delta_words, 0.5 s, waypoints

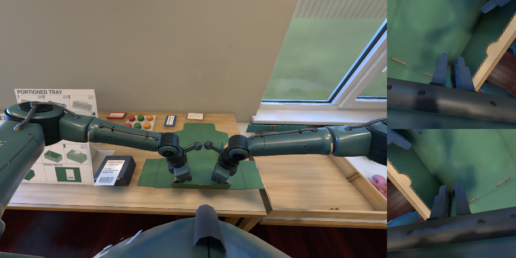R 85 512 291, -24 97 10, 41 0 91, 12. L -21 510 291, 26 96 6, 25 -1 -97, 15. Base. Camera 574, 0 66 75, 100 0 0

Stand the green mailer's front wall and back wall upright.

R right 42 up 34 away 36 cw 49 tipright 1 open 43 L left 37 up 32 away 46 ccw 51 open 29
